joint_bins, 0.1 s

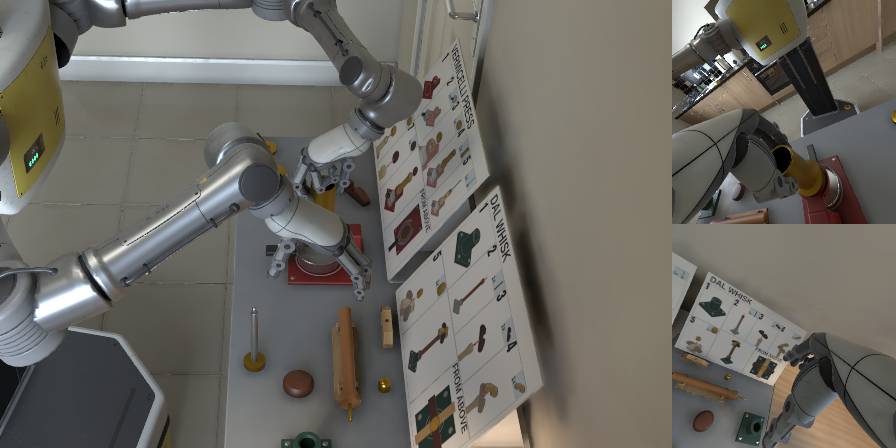R joints 76 73 -45 92 -104 84 -145, 663 -301 343, 0 0 -100, 100 0 0, 104, tips 9 -10 133, 25 112 135, 7 113 135, -11 113 131. L joints 88 38 -73 78 131 -94 -94, 611 66 179, 0 0 -100, 90 45 0, 38, tips 14 -23 134, 26 -77 135, 6 -77 135, -11 -46 60. Torso joints 678. Camera 816 -1324 1397, -9 73 -68, 98 17 5

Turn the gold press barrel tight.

128 128 128 128 128 128 128 255 128 128 128 128 128 128 128 128 128 128 128 128 128 128 128 128 128 128 128 58 127 145 133 129 120 130 128 120 131 128 128 128 128
